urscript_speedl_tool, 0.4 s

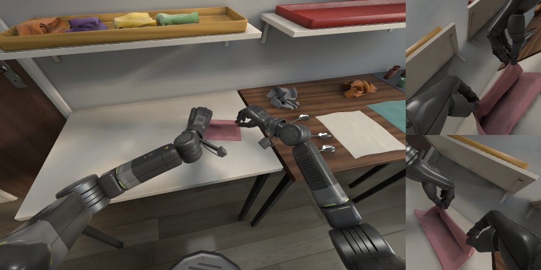R 144 461 494, -40 79 47, -41 -61 67, 0, tips 17 38 126, 23 51 126, 9 51 127, -12 47 122, -28 49 109. L 1 456 498, -1 73 68, -35 64 -69, 0, tips 14 -41 125, 20 -52 126, 5 -50 125, -12 -47 122, -28 -49 110. Base. Head 8 42. Camera 542, -1 74 68, 100 1 0

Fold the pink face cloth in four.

speedl(in_tool([-0.006, -0.016, 0.016, -0.02, 0.01, -0.04]), a=5) # right
rq_move(255) # right
set_thumb([0.000, 0.000, 0.000]) # right
set_index([0.000, 0.000, 0.000]) # right
set_middle([0.000, 0.000, 0.000]) # right
set_ring([0.000, 0.000, 0.000]) # right
set_little([0.000, 0.000, 0.000]) # right
speedl(in_tool([0.021, -0.005, 0.034, 0.10, 0.01, -0.01]), a=5) # left
rq_move(255) # left
set_thumb([0.000, 0.000, 0.000]) # left
set_index([0.000, 0.000, 0.000]) # left
set_middle([0.000, 0.000, 0.000]) # left
set_ring([0.000, 0.000, 0.000]) # left
set_little([0.000, 0.000, 0.000]) # left
set_base([0.000, 0.000, 0.000])
set_head([0.00, 0.00])
